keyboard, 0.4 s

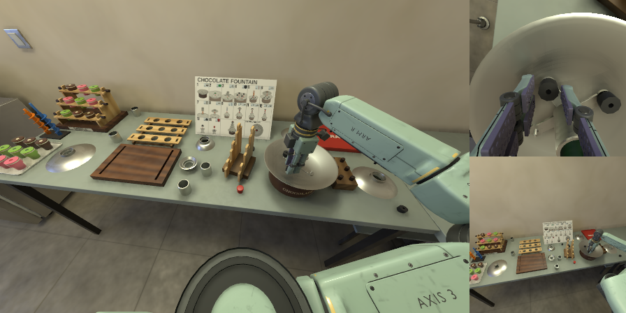R 202 418 372, 0 100 0, -15 0 99, 31. Base. Camera 550, 0 71 70, 100 0 0

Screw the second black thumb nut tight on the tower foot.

> f4 q49
